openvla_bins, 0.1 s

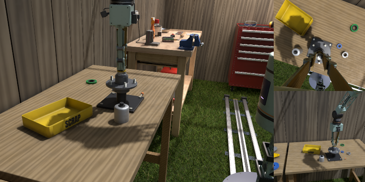R -65 -120 1063, -3 93 36, 11 -35 93, 29. Base. Camera 460, 3 -93 -36

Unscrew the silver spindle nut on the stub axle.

128 128 128 128 128 128 2 128 128 128
